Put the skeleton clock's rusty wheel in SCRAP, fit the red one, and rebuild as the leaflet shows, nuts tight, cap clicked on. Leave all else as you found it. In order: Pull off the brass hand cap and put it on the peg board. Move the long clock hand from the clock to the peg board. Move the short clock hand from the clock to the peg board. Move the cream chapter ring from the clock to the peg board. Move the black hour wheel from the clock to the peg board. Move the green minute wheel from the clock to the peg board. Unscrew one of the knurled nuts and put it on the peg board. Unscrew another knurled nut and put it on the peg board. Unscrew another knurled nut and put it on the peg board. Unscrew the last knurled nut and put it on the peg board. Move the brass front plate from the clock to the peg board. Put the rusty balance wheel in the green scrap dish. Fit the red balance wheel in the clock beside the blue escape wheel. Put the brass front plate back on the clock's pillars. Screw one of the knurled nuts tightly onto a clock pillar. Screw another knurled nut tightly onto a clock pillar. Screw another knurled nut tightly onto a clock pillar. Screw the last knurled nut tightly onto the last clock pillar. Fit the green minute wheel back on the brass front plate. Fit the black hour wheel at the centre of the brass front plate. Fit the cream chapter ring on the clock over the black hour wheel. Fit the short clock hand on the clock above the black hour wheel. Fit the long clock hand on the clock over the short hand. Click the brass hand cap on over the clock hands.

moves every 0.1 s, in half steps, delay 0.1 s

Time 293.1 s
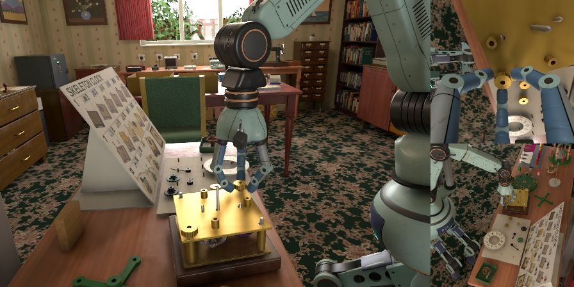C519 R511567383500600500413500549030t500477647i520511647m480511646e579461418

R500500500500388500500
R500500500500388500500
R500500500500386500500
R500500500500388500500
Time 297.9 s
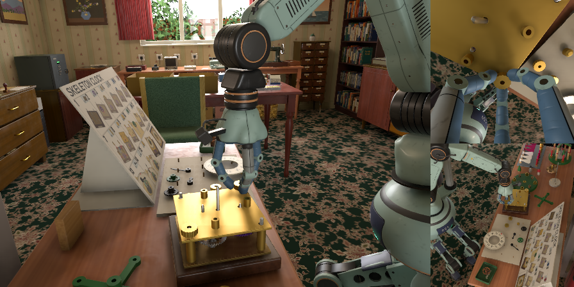C519 R511568383500600500487500599019t500483646i516508647m485509646e579461418

R500500500499614498500t500511495i485494492m514492492
R500500500500612500500
R502500499502606499500
R502500499500566500500
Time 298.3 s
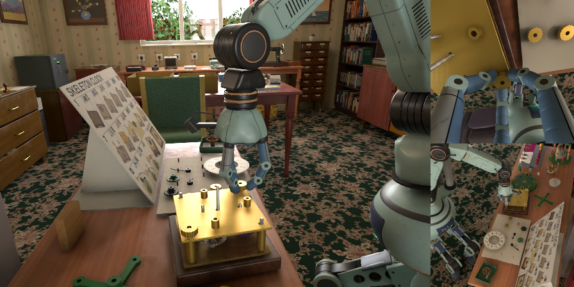C519 R511568383500600500565500576019t500483646i516508646m485509646e579461418

R500500500500524500500
Rt500509496i487495494m511493494
Rt500507497i489496495m509494495
Rt500506498i492497497m507495497
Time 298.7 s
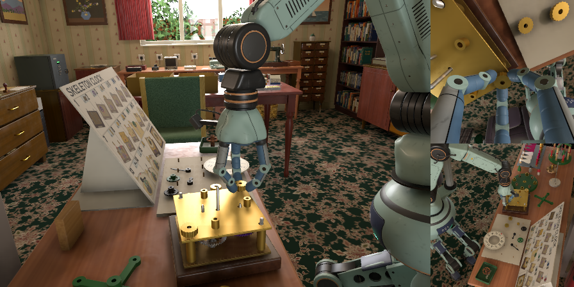C519 R511568383500600500579500561019t500483646i516508646m485509646e579461418

R502498499500498500500t500502499i497499499m503498499
R502498499500496500500t500499500i501500500m500501500
R500500500500494500500t500497500i502501500m498502500
R500500500500484500500t500496499i503502499m497502499
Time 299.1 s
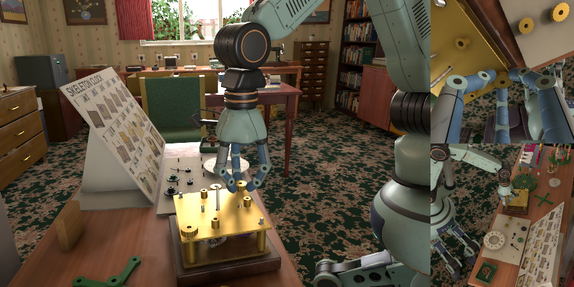C519 R511568383500600500578500563022t500481647i517509647m484509647e579461418

R500500500500448500500
R500500500500408500500t500498500m498501500
R500500500500392500500i501501500
R500500500500388500500m499501501
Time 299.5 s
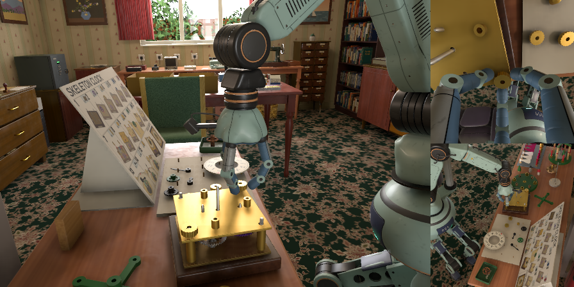C519 R511568383500600500540500592029t500477646i520511646m481511646e579461418

R500500500500388500500
R500500500498386501500
R500500500498386501500
R500500500501388502500
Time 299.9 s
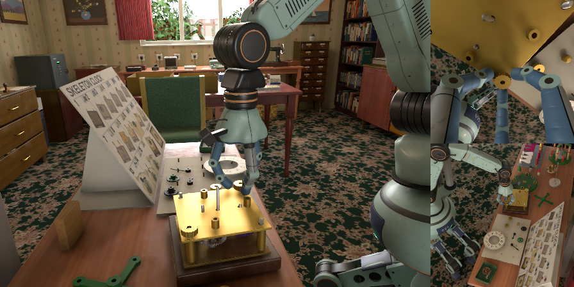C519 R511568383500600500458500591030t500477646i520511646m480512647e579461418

R500500500501388502500
R500500500500390500500
R500500500500390500500
R500500500500386500500
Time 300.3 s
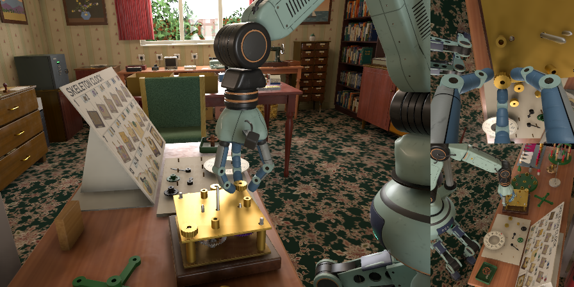C519 R511568383500600500405500530030t500477646i520511646m480512647e579461418

R500500500500386500500
R500500500500388500500
R500500500500386500500
R500500500501386502500
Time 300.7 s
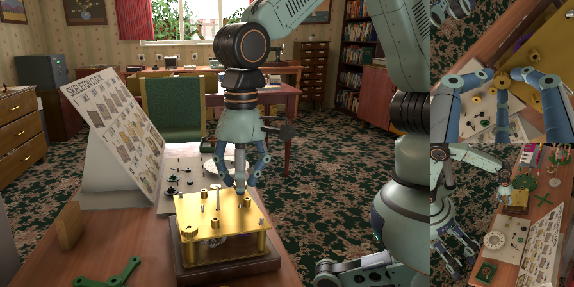C519 R511568383500600500415500448030t500477646i520511646m480512647e579461418

R500500500501390502500
R500500500500388500500
R500500500500386500500
R500500500500386500500
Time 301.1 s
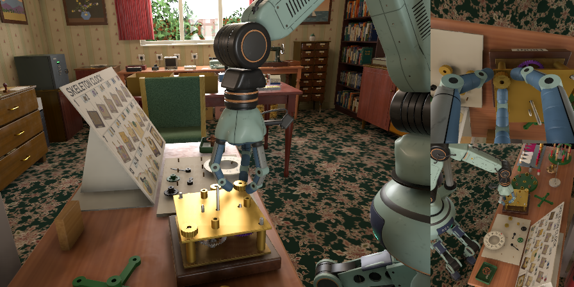C519 R511568383500600500481500402030t500477646i520511646m480512647e579461418

R500500500500386500500
R500500500500388500500
R500500500499388503500
R500500500499386503500
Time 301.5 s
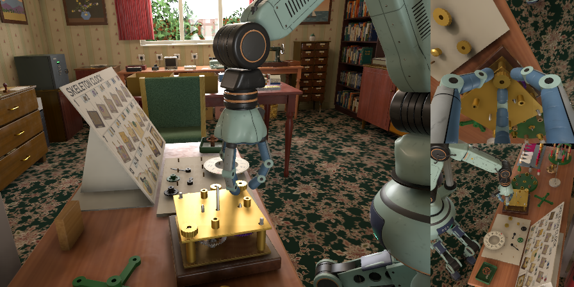C519 R511568383500600500561500421030t500477646i520511646m480512647e579461418

R500500500500388500500
R500500500500388500500
R500500500501388502500
R500500500501396502500
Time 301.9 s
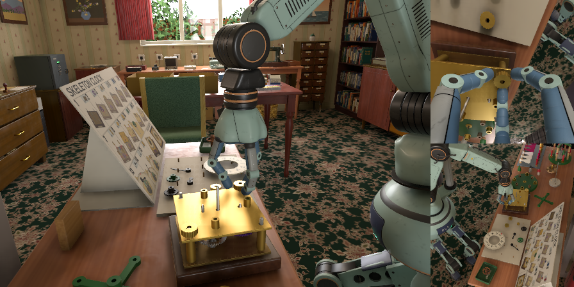C519 R511568383500600500600500493030t500477646i520511646m480512647e579461418

R500500500500434500500
R500500500500476500500
hold
hold
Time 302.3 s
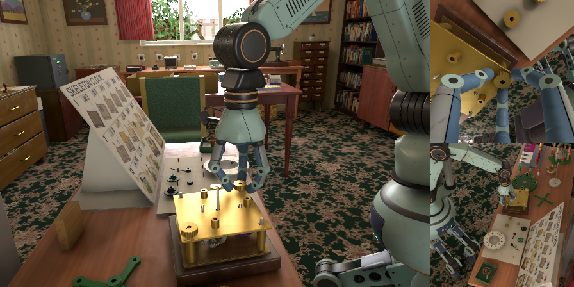C519 R511568383500600500594500533030t500477646i520511646m480512647e579461418

R500500500500504500500t500505500i496498500m505497500
R500500500500516500500
R500500500500552500500t500505500m505497500
R500500500499592498500t500505500i496498500m501499499
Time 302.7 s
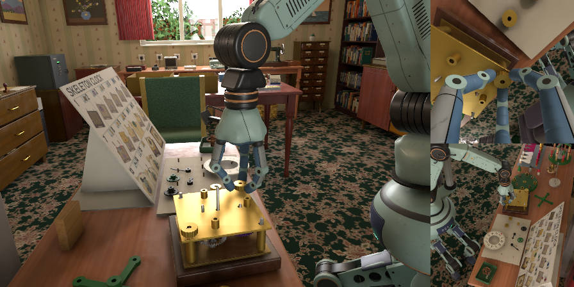C519 R511567383500600500597500524023t500481647i517510646m484510647e579461418

R500500500499610498500t500502499i497499499m504497498
R501502502500612500500t500506497i492496496m509494495
R501502502500614500500t500510495i487493493m514491493
R500500500499612498500t500511495m515491492
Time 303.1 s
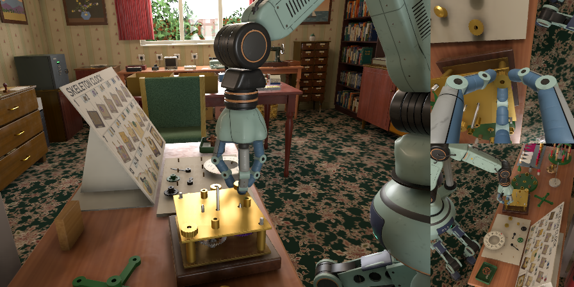C519 R511568383499600500584500446020t500482647i516509646m484509647e579461418

R500500500501612497500
R500500500501612497500m514492493
R503500501500614500500
R503500501500614500500
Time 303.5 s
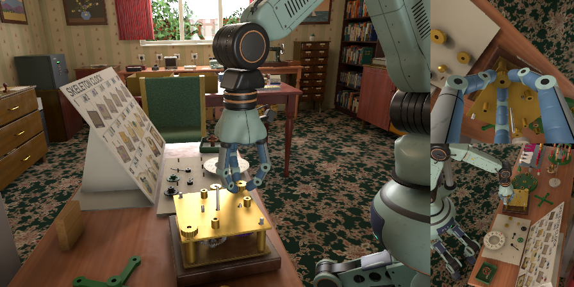C519 R511568383500600500516500401019t500482646i516509646m485509646e579461418

R502500499499614498500
R502500499499614498500
R502500499500612500500
R502500499500612500500
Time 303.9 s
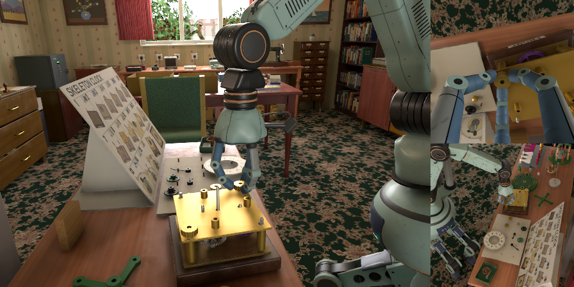C519 R511568383500600500437500423019t500482646i516509646m485509647e579461418

R502500499499614498500
R502500499499614498500
R501500497499614498500
R501500497500612500500
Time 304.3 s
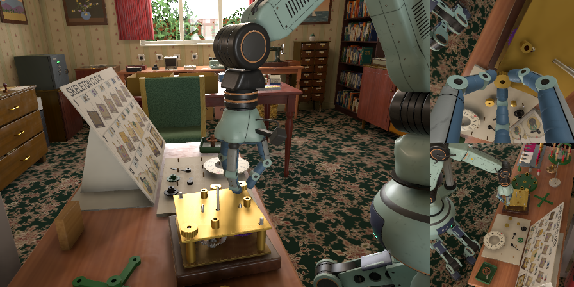C519 R511568383500600500400500496019t500483646i516509646m485509647e579461418

R499500498500612500500
R499500498499612498500
R499500498499612498500
R499500498500614500500
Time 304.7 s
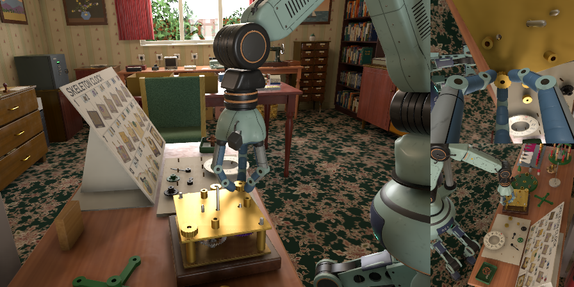C519 R511568383500600500431500572019t500483646i516509646m485509647e579461418

R499500498500612500500
R499500498500614500500
R500500500500616500500
R500500500500612500500
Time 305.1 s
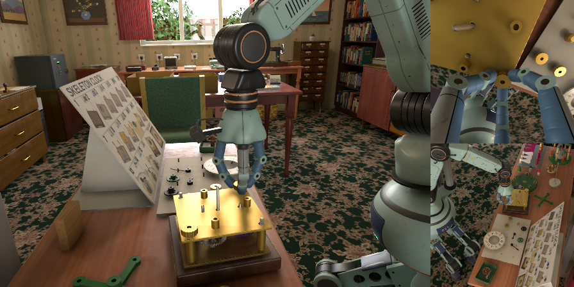C519 R511568383500600500508500600019t500483646i516509646m485509647e579461418

R500500500500614500500
R500500500500606500500
R500500500500568500500
hold
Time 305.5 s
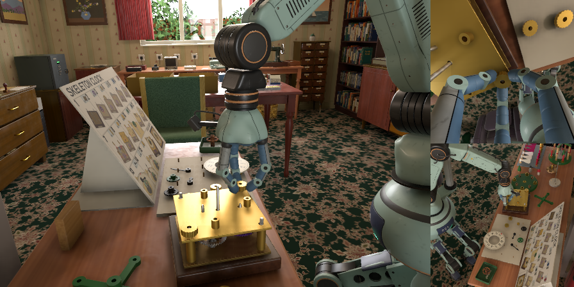C519 R511568383500600500576500565019t500483646i516509646m485509647e579461418

R498500501500504500500t500508496i490494495m511494494
Rt500507497i492495496m509495495
Rt500505497i494496497m507496496
R500500500500498500500t500502499i498499499m503498499
R500498500500496500500t500499500i501500500m499500500
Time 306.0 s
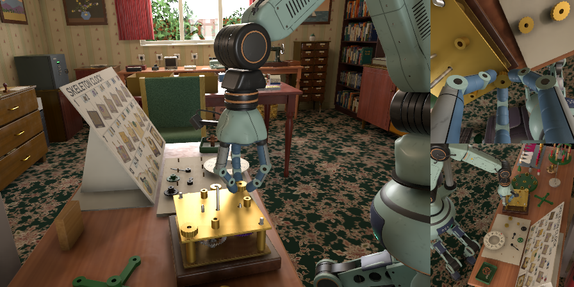C519 R511568383500600500579500562020t500482646i516509646m485509647e579461418

R500498500500492500500t500497500i502501500m498501500
R500500500500484500500t500496500i503502500m497502500
R500500500500448500500
R500500500500410500500i501501500m497501500
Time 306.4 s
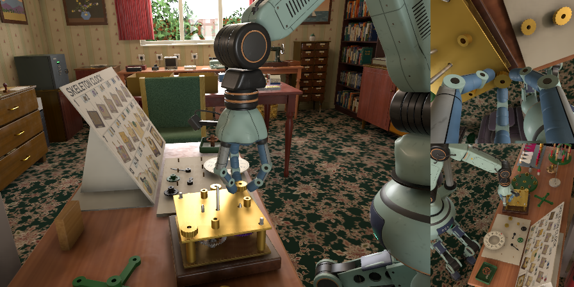C519 R511568383500600500571500571026t500478646i519510646m482511647e579461418

R500500500500392500500
R500500500500388500500
R500500500501388502500i501501500
R500500500499386503500
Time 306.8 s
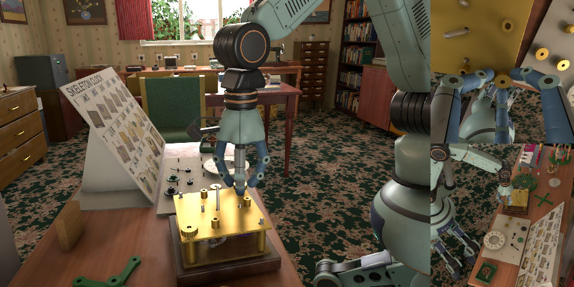C519 R511568383500600500499500600029t500477646i519511646m480511647e579461418

R500500500500386500500
R500500500500386500500
R500500500500388500500
R501500502500388500500
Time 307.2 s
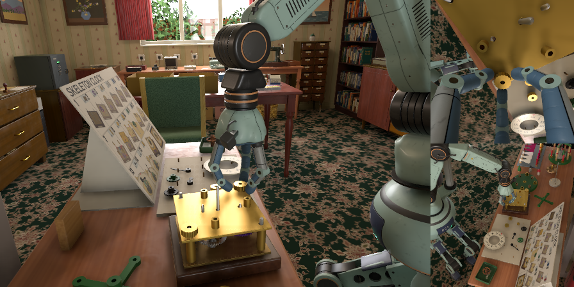C519 R511568383500600500424500565030t500477646i520512646m480511647e579461418

R500500500500388500500
R500500500500388500500
R500500500500388500500
R500500500498388501500
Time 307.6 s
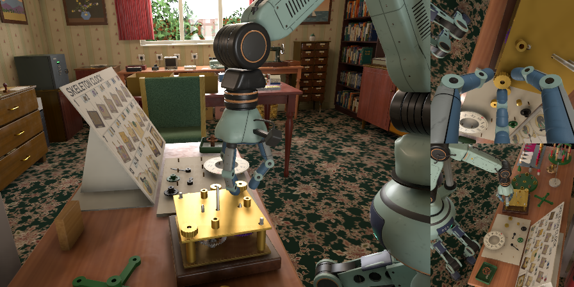C519 R511568383500600500401500487030t500477646i520512646m480511647e579461418

R500500500498388501500
R500500500501388502500
R500500500501388502500
R500500500500388500500
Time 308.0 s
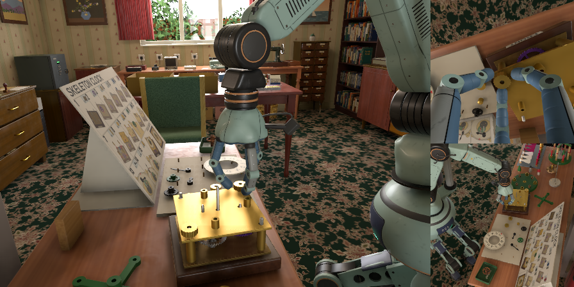C519 R511568383500600500444500417030t500477646i520512646m480511647e579461418

R500500500500390500500
R500500500501388502500
R500500500501386502500
R500500500500386500500
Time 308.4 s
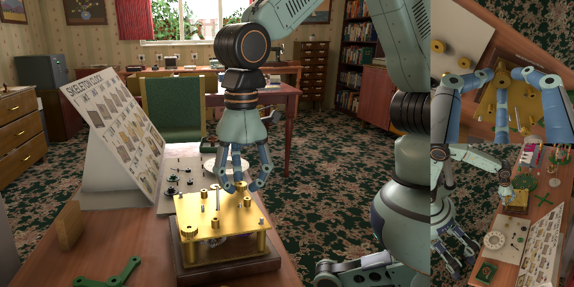C519 R511568383500600500524500403030t500477646i520512646m480511647e579461418

R500500500500388500500
R500500500500388500500
R500500500500388500500
R500500500499388503500
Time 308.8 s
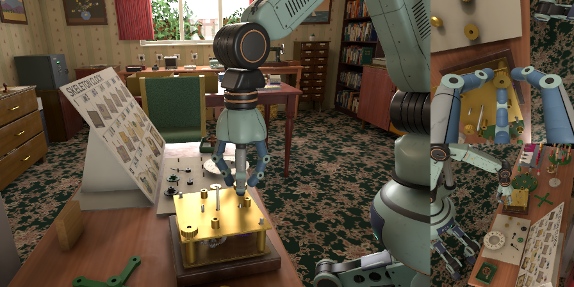C519 R511568383500600500588500453030t500477646i520512646m480511647e579461418

R500500500499386503500
R500500500500396500500
R500500500500434500500
hold
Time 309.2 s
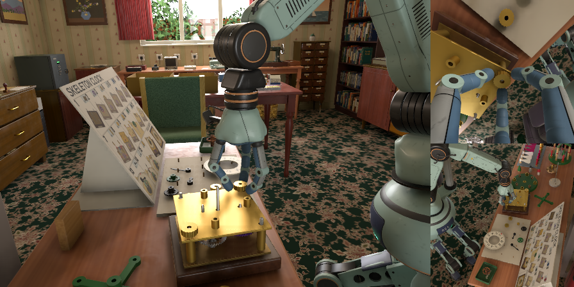C519 R511568383500600500596500529030t500477646i520512646m480511647e579461418

R500500500
R500500500500500500500
hold
R500500500t500505500i496498500m505497500
R500500500500504500500
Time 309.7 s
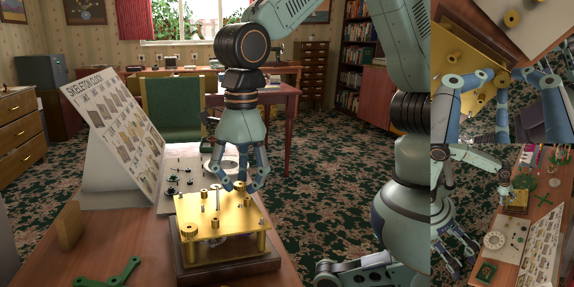C519 R511568383500600500594500533030t500478646i520512646m480511647e579461418

R500502500500516500500t500505500i496498500m505497500
R500502500500552500500t500499500i496498500m505497500
R500500500500590500500t500503499i497498499m504498498
R500500500499610498500t500509496i490494495m510494494
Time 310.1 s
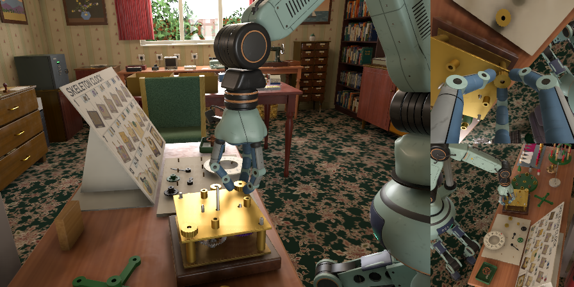C519 R511568383500600500600500506022t500480647i517510647m485509648e579461418

R500502500499612498500t500515493i484491490m517490489
R500500500502614499500t500516492i481490489m518489488
R500500500502612499500t500515493i482491490m518489489
R500500500499614498500
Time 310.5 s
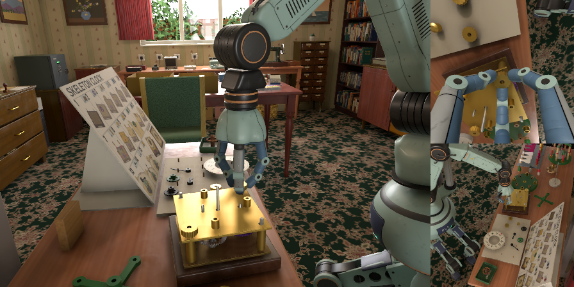C519 R511568383500600500571500430019t500482646i516508646m486509646e579461418

R500498500499612498500m517489489
R500498500500614500500m517488489
R500498500500614500500
R502498499499612498500
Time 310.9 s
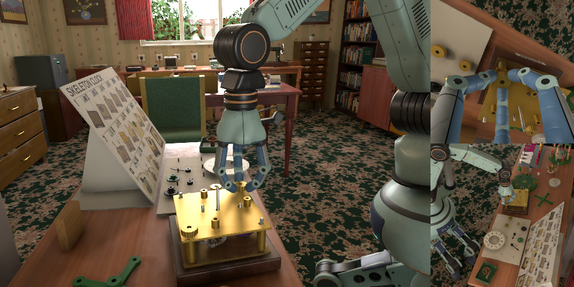C519 R511568383500600500495500400019t500483646i516509646m486509646e579461418

R500498500499614498500
R500498500500612500500
R502498499500612500500
R502498499499598498500
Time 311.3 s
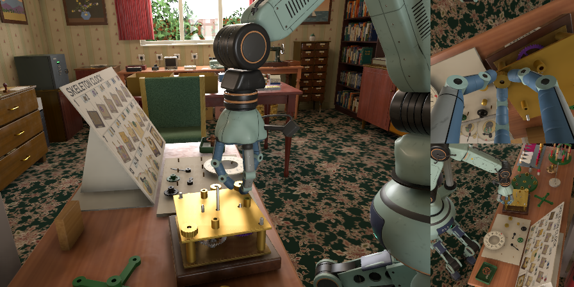C519 R511568383500600500422500437019t500483646i516509646m486508646e579461418

R500498500499588498500
R500498500500582500500
R502498499500578500500
R502498499500578500500t500512494i485493492m515489491
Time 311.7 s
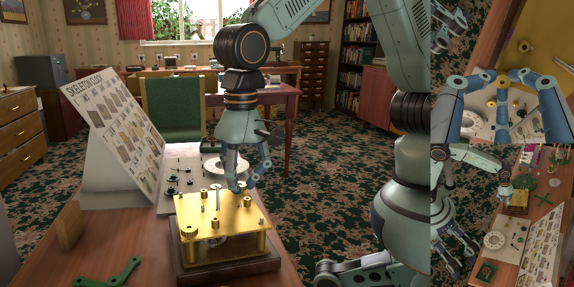C519 R511568383500600500400500498019t500483646i516509646m485508646e579461418

R500498500500580500500t500510495i487494493m513490492
R500498500500580500500t500510496i488495494m512490493
R500498500500578500500
R500498500500578500500
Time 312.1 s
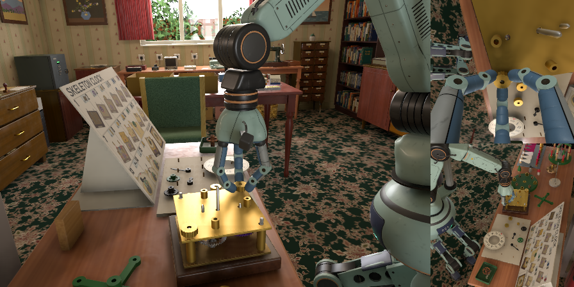C519 R511568383500600500416500554019t500482646i516509646m485509646e579461418

R501498497500578500500
R501498497500578500500
R500498500500580500500t500511495i486494493m512489492
R500498500500580500500t500512494i484493492m514487491
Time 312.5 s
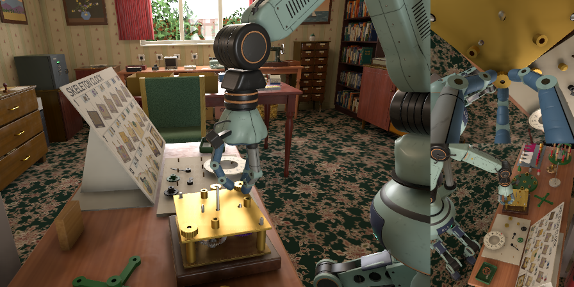C519 R511568383500600500460500592019t500483646i516509646m486510646e579461418

R499498498500576500500t500513493i482493490m515485489
R499498498500556500500t500514493i480493490m515484489
R500500500500498500500m514483489
R500500500500478500500i480494490
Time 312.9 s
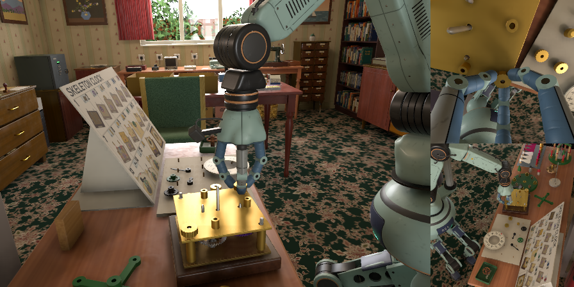C519 R512568383500600500504500600019t500483646i517508646m487511646e579461418

hold
hold
hold
R500500500500544500500
R500500500500582500500m514483489
